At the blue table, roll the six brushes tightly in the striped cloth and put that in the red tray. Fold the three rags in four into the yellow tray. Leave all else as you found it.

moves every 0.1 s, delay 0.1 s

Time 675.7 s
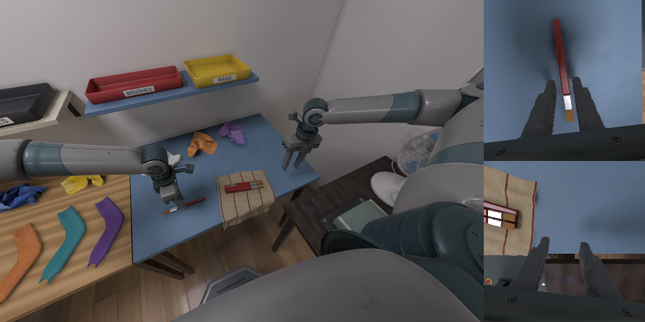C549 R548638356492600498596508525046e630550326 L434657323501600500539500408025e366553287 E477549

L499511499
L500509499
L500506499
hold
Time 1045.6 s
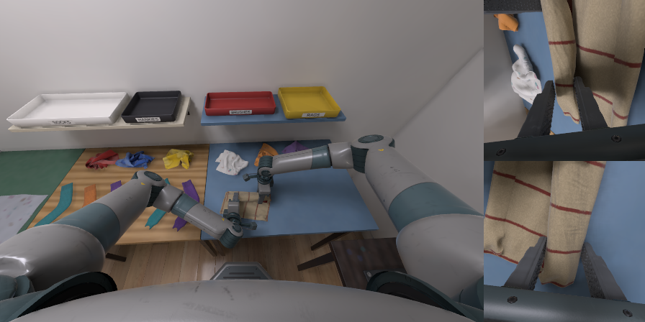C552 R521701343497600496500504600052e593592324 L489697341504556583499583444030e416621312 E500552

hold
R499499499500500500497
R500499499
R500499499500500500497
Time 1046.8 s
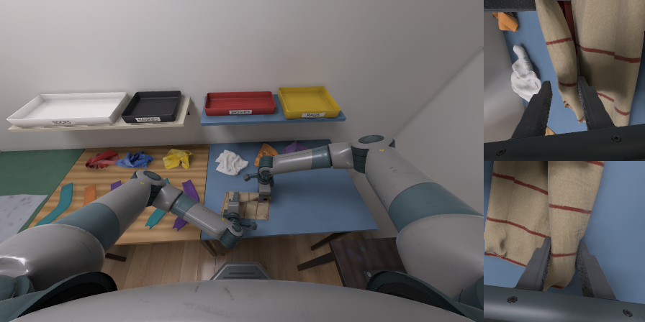C552 R521701343496600496500504600037e593592324 L489696340504557582499582443042e416620312 E500552

R499499499501500500497 L499500496496500500505
L500500497494500500500
L500501496493500500504
R500499499 L500500496492500500500
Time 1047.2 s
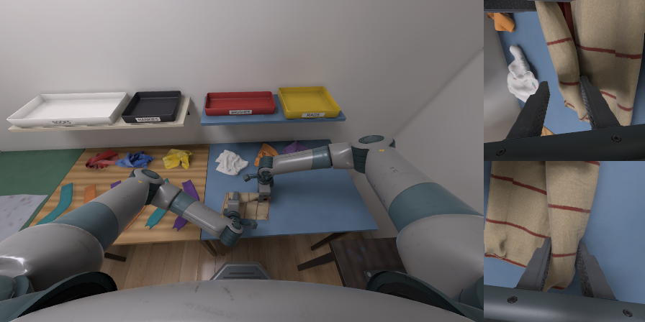C552 R521701343496600497500503600036e593592324 L489695340504562579499579438049e415619313 E500552

L499501495492500499500
L499500496492500499500
L499500496494500500500
L500500498496500500500
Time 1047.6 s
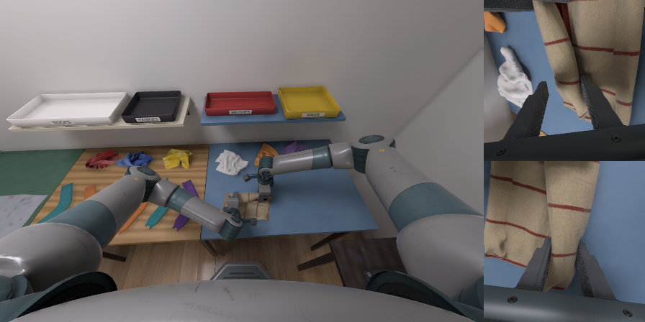C552 R521701343496600497500503600036e593592324 L489695338504569572500572431050e412617314 E500552

L500499499
hold
hold
L500499499499500500511
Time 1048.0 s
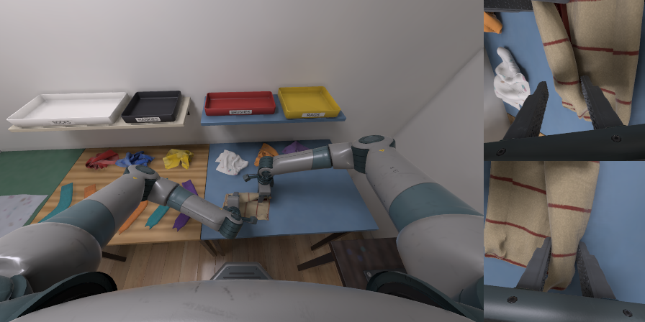C552 R521701343496600497500503600036e593592324 L489696338504571571500571429050e412616314 E500552

L500499499495500500500e499491506
L500501498489500500515
L499501500485500500500
L499504499481500500511
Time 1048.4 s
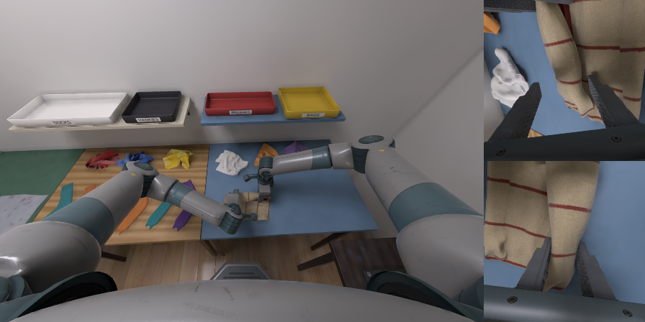C552 R521702343496600497500503600036e593592324 L489695339504576565499565424072e412614316 E500552

L499503499480500500500
L499503499480500500506
L500502499482500500500
L500503499483500500504
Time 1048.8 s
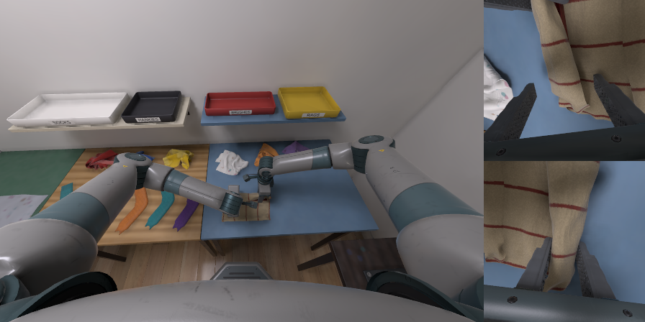C552 R521702343496600497500503600036e593592324 L489696339503589545499545411088e409607320 E500552

L500503499484500500500e499484509
L500504500484500500500
L500505499485500499500
L501505499486500499500
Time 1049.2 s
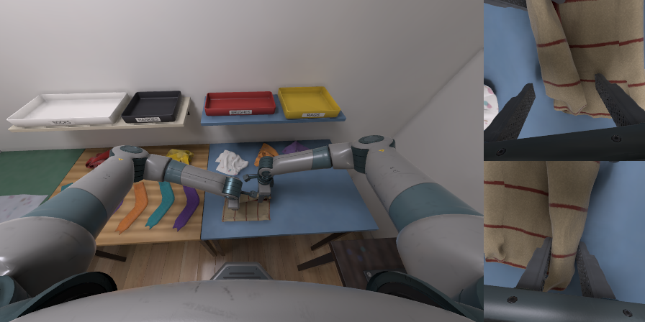C552 R521701342496600497500503600036e594592324 L489698339503596526499526404092e408601323 E500552

L500505499487500500500
L500504500487500500503
L500504500488500500500
L500504500489500500500
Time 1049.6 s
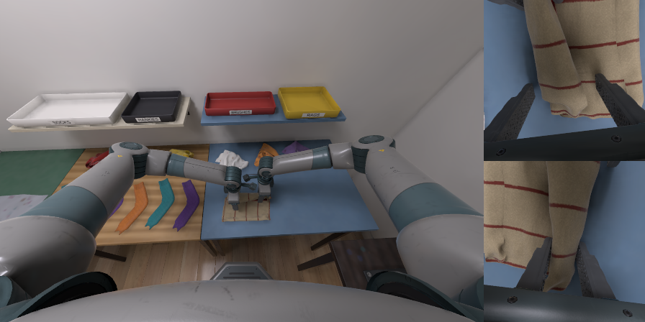C552 R521701342496600497500503600036e594592324 L489700339503599510499510400095e409599324 E500552

L500504499491500500500
L500502499493500500500
hold
L500500499498500500500
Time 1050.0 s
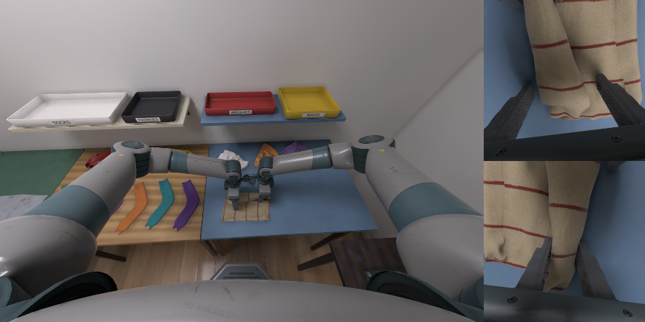C552 R521701342496600497500503600036e593592324 L489701339503600498499499400095e411599325 E500552

hold
hold
L500499499
L500499499501500500497
L500499500
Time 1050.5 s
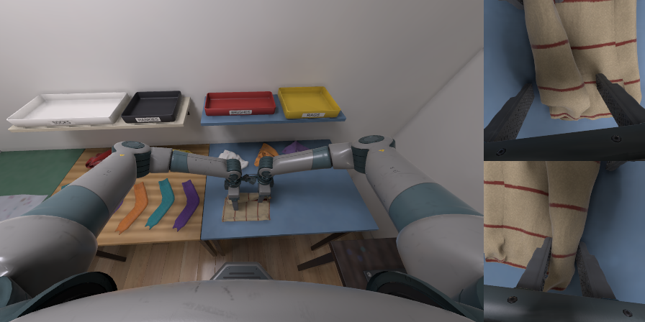C552 R521701342496600497500503600036e593592324 L489701339503600497499497400095e411599325 E500552

L499500500501500500497
L499500501
L499500501500500500497
L500499502
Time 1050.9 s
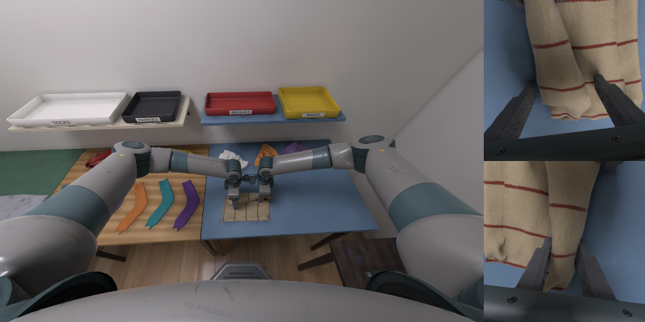C552 R521701342496600497500503600036e593592324 L489701339503600498499498400089e411599325 E500552

L500499502500500500497
L500499502
L500499502500500500497
L500499502
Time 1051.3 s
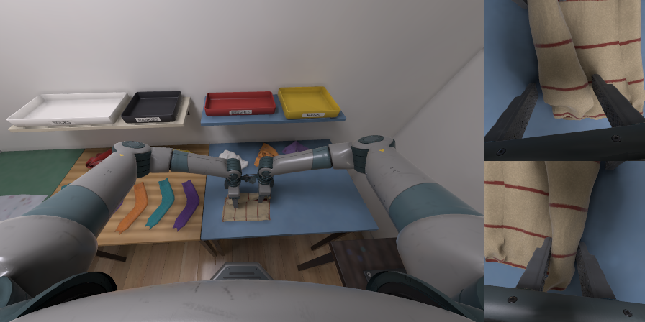C552 R521701342496600497500503600036e594592324 L489701340503600498499498400083e411599325 E500552

L500499502500500500497
L500499502
L500499501500500500497
L499499501
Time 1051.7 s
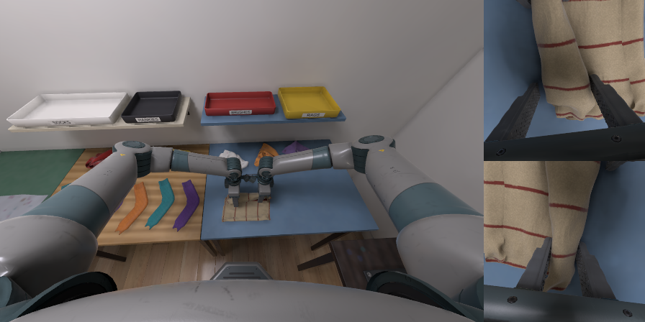C552 R521701342496600497500503600036e594592324 L489701341503600498499498400077e412599325 E500552

L499499501500500500497
L499499501499500500500
L500499501499500500497
hold
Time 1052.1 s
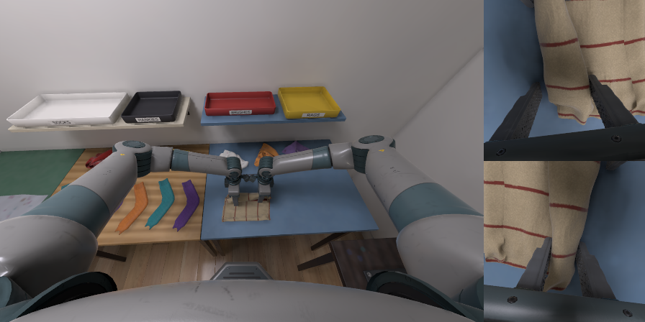C552 R521701342496600497500503600036e594592324 L489701342503600497499497400071e412599325 E500552

L500499500500500500497
hold
L500499500500500500497
hold
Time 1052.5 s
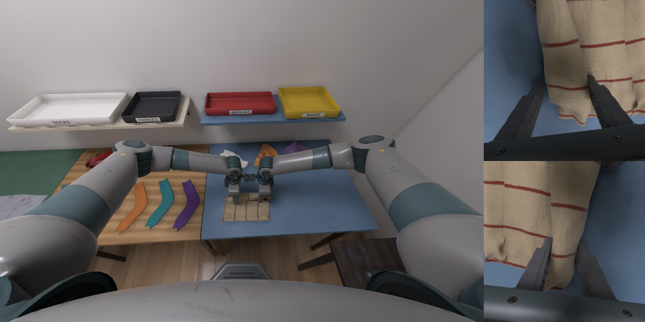C552 R521701342496600497500503600036e593592324 L489701342503600497499497400065e412598325 E500552

L500499500499500500497
hold
L499499499500500500497
hold
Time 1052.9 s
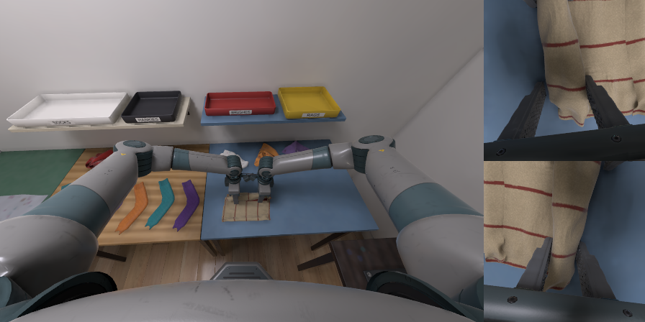C552 R521701342496600497500503600036e594592324 L489701343503600496499496400059e413598325 E500552

L499500499500500500497
L500500499
L500499499500500500497
hold
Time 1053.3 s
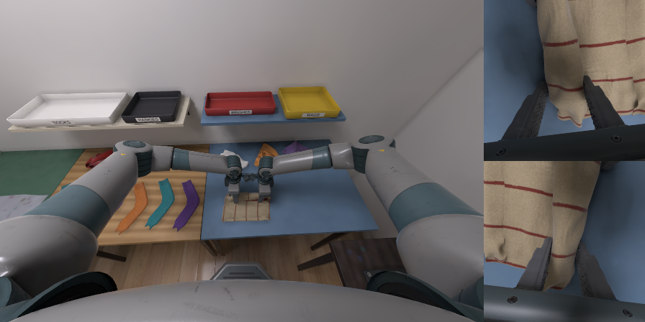C552 R521701342496600497500503600036e594592324 L489702343503600496499496400053e412598325 E500552

L500499499500500500497
hold
L500499499500500500497
Le501497502
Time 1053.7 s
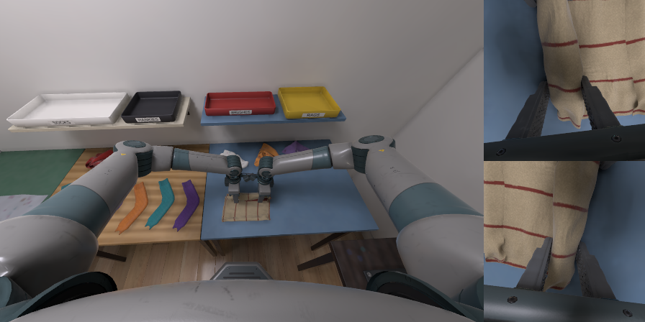C552 R521701342496600497500503600036e594592324 L489701342503600496499496400047e413598325 E500552

L500499499500500500497
hold
L500499499500500500497
hold
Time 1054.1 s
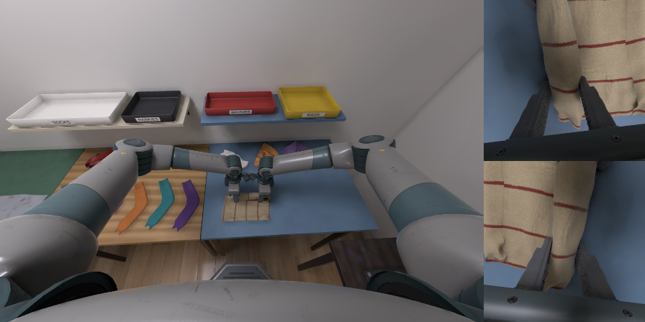C552 R521701342496600497500503600036e594592324 L489701342503600496499496400041e413597326 E500552

L499499499501500500497
hold
L499499499500500500497
hold
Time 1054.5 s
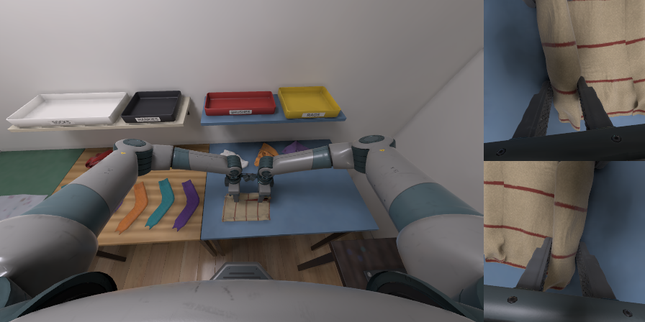C552 R521701342496600497500503600037e594592324 L489701342503600496499496400037e413597326 E500552

R500499499500500500508 L500499499500500500497
hold
hold
hold
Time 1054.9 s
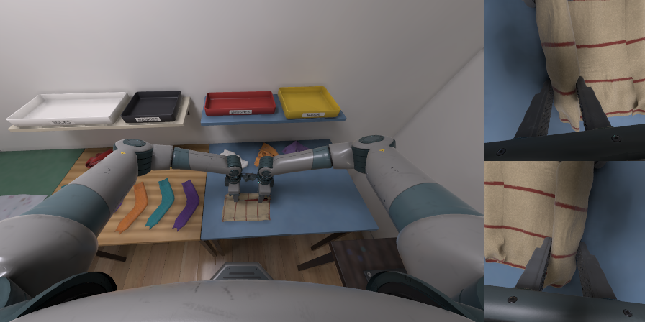C552 R521701342496600497501503600037e594592324 L489701342503600496499496400034e413597326 E500552

hold
hold
hold
R500499499500499500510
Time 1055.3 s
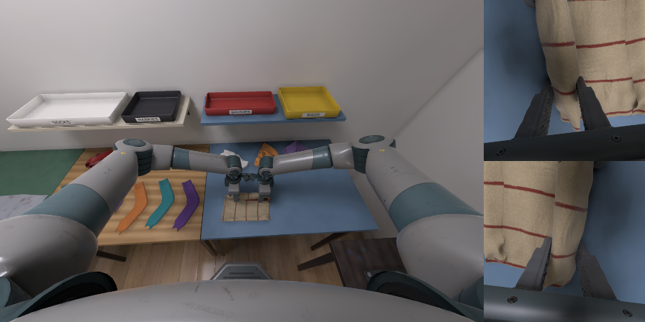C552 R521701342496600497501503600037e594592324 L489701342503600496499496400034e413597326 E500552

R500499499500499500506
R500498499501500500500 L499499499500500500497
R500497499501500500505
R500495499502500500500
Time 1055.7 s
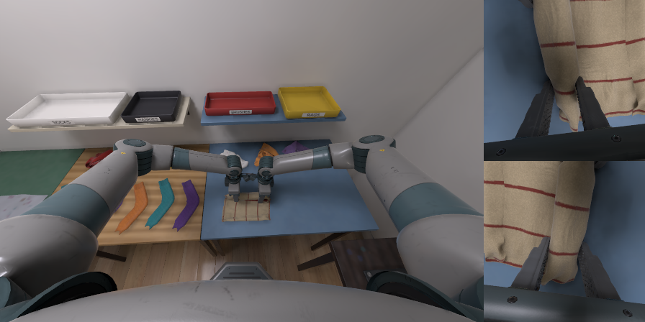C552 R521701342496600497500503600043e594592324 L489701342503600496499496400032e413597326 E500552

R500493499502500500504 L500499499
R499491499e500493503
R499489499502500500500
R499485498
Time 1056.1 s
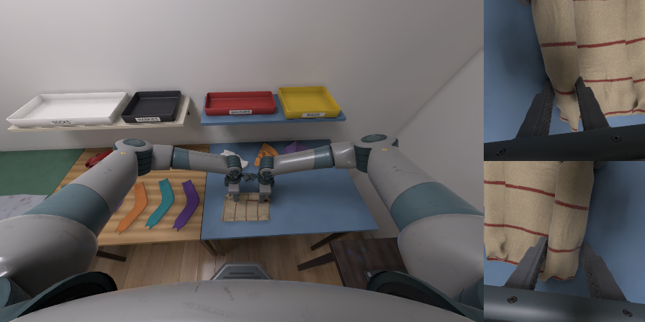C552 R521699343496600499500501600052e595591324 L489701342503600496499496400032e413597326 E500552

R500481497502500500500
R500477498
R501476497502500499500
R500479497
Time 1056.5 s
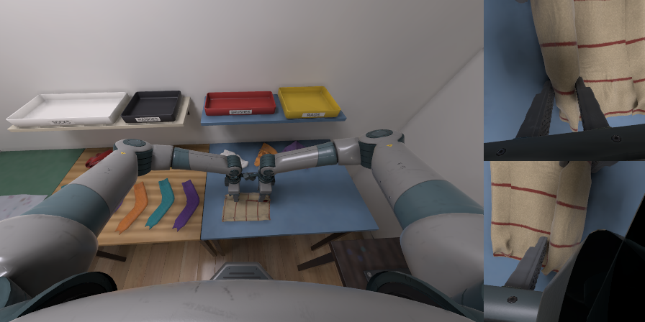C552 R521693342496600501500499600052e596587325 L489701342503600496499496400032e413597326 E500552

R500484496502500500493
R499491493502500500500
R499496489503500500485
R500499485504500500500
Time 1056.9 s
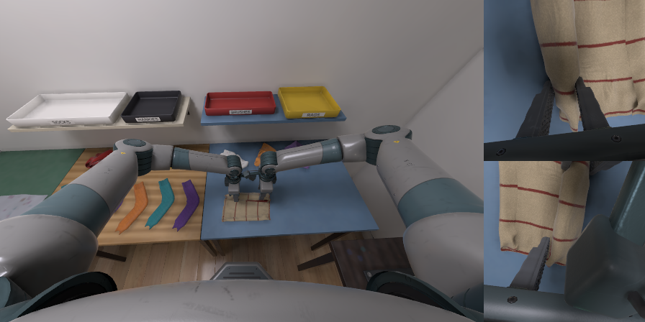C552 R521687341496600504500496600045e598584325 L489701342503600496499496400032e413597326 E500552

R500501483504500500489
R500502483504500500500
R500503486504500500495
R500507490504500500500
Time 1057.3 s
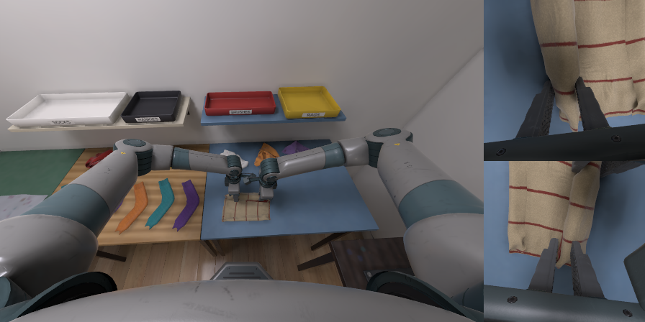C552 R521687336496600508500492600020e600586324 L489701342503600496499496400032e413597326 E500552

R500513494503500500497
R500518496503500500500e495512497
R500520498
R499519498
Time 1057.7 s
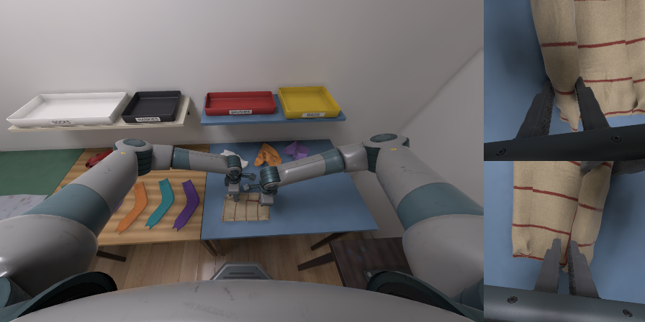C552 R521692333497599513500487599012e599590322 L489701342503600496499496400032e413597326 E500552

R499517498
R499513499
R500512500
R500509500
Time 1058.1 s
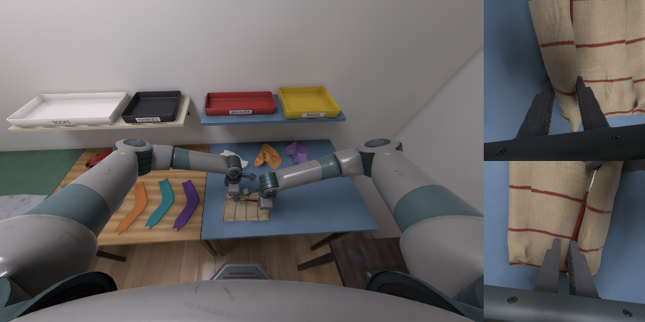C552 R521698333497599513500487599012e598594321 L489701342503600496499496400032e413598326 E500552

R500507500
hold
R500507499500500500500
L500500500
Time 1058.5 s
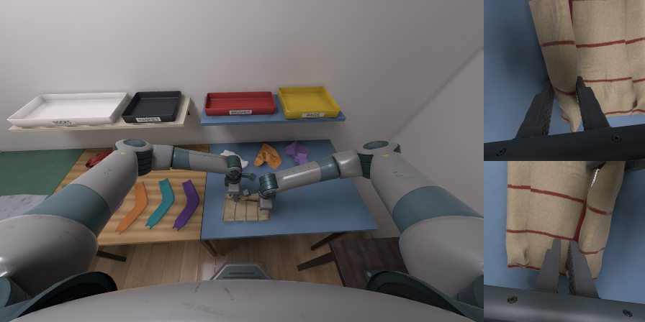C552 R521700334496599514500486599012e598595321 L489701343503600496499496400033e413598327 E500552

hold
R500506500
hold
R500503499
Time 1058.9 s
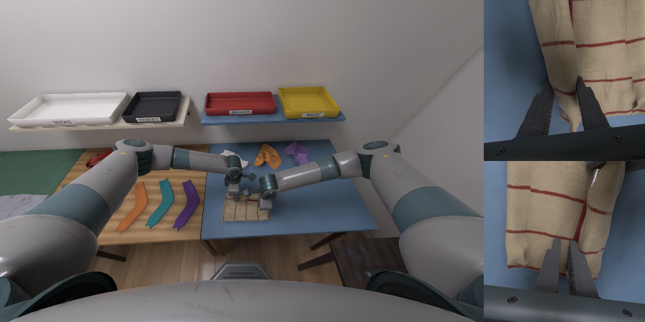C552 R521700334497599515500485599012e598595321 L489701343503600496499496400033e413598327 E500552

R500499499
R500496498
R500493498
R500493494
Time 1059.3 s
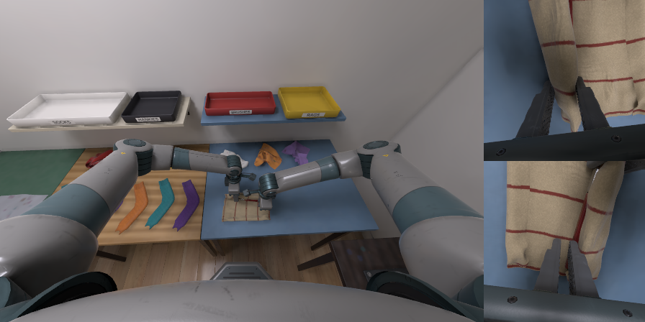C552 R521700333497599514500486599012e598595321 L489701343503600496499496400032e413598326 E500552

R500495490
R500498488
R499500489
R499503492
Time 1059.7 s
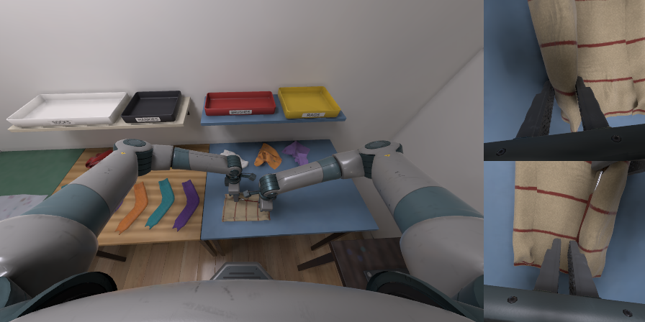C552 R521698330496599514500486599012e599595320 L489701342503600496499496400032e413598326 E500552

R500506495
R500508498
R500508499
R499506499
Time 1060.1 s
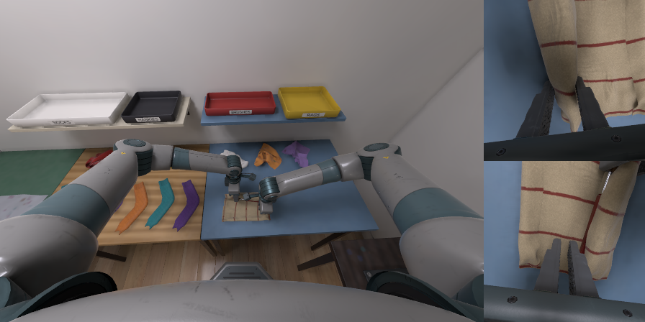C552 R521700329497599514500486599012e599596320 L489701342503600496499496400032e413598326 E500552

hold
hold
hold
hold
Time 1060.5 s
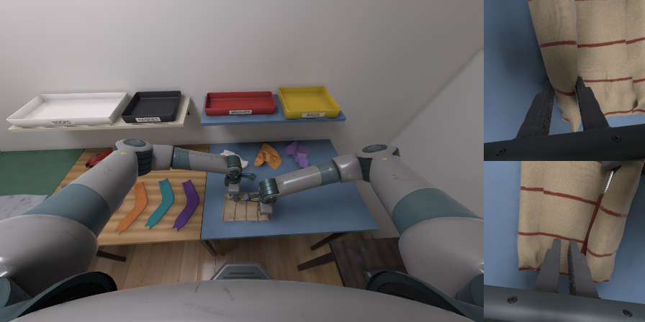C552 R521701329497599514500486599012e598597320 L489701343503600496499496400032e413598326 E500552

L500499499501500500509
L500498499
L500497499501500500507
L499496500501500500500
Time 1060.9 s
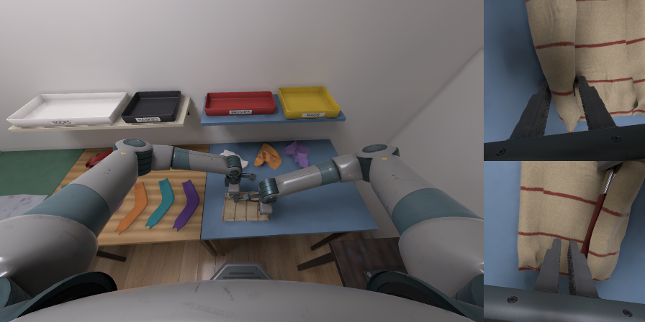C552 R521701329497599514500486599012e598597320 L489701343503600497499497400041e413598326 E500552

L499494500502500500504
L499491500
L500488499502500500500
L500484499502500500500
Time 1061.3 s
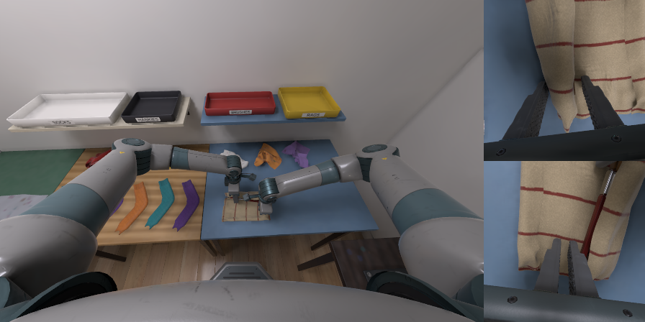C552 R521701329497599514500486599012e598597320 L489699343503600498499498400051e412597326 E500552

L500480498502500500500
L500476498502500500500
L500474497502500500503
L500477496502500500500
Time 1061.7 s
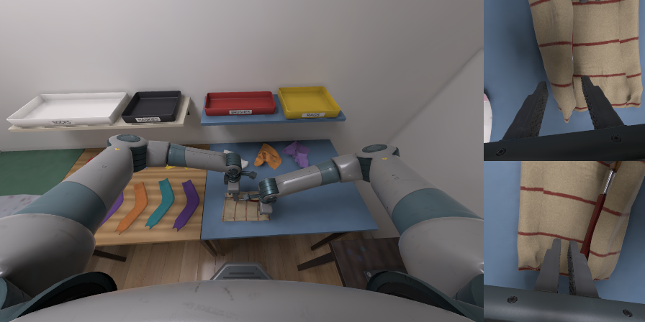C552 R521701329497599514500486599012e598597320 L489693342503600501499501400051e410593327 E500552

L499482495502500500495
L499490492502500500500
L500496489503500500485
L500500484503500500500
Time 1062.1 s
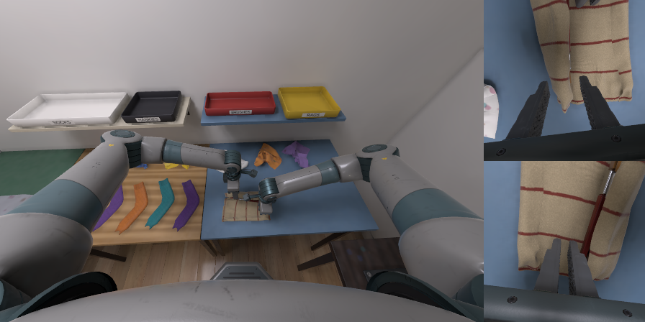C552 R521701329497599514500486599012e598597320 L489686341503600504499504400046e408590328 E500552

L500502481504500500489e498503498
L500503480504500500500
L500504481504500500495
L500510483503500500500
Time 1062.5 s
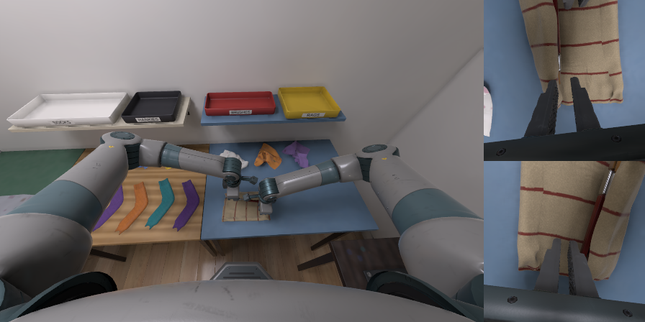C552 R521702329497599514500486599012e598597320 L489687335503600508499508400020e407591327 E500552

L499516485503500500497
L499520487503500500500
L500520489
L500514494
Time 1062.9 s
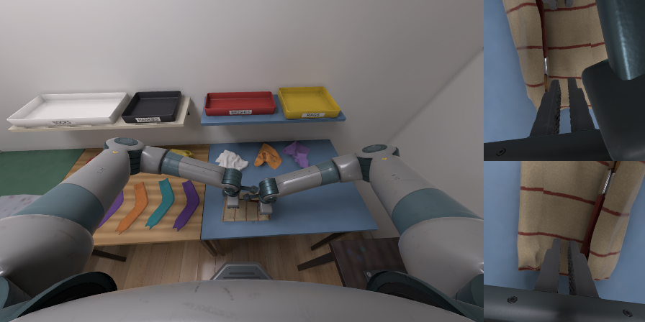C552 R521702329497599514500486599012e598597320 L489692330503599512499512401012e407596325 E500552

hold
L500501499
hold
hold
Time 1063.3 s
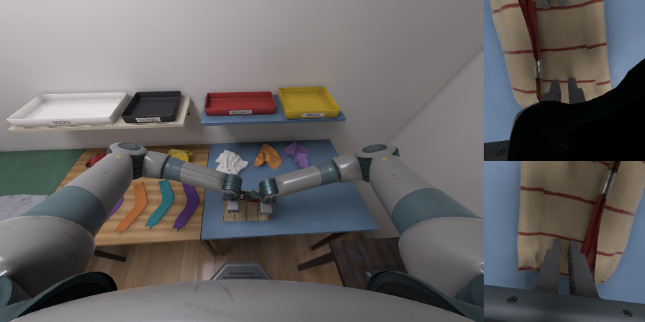C552 R521702329497599514500486599012e598597320 L489696328503599513499513401012e408599324 E500552

L500503503
L499507506
L499510506
L499511503
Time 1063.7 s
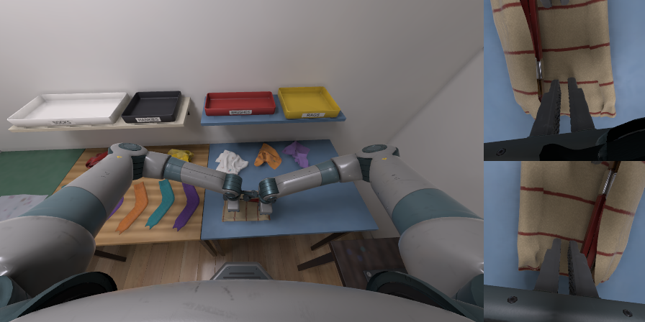C552 R521702329497599514500486599012e598597320 L489697330503599513499513401012e408600324 E500552

L500510500
R500500499500500500504 L500508499501500500500
R500500500 L500505499
R500500501499500500504 L500502499501500500504
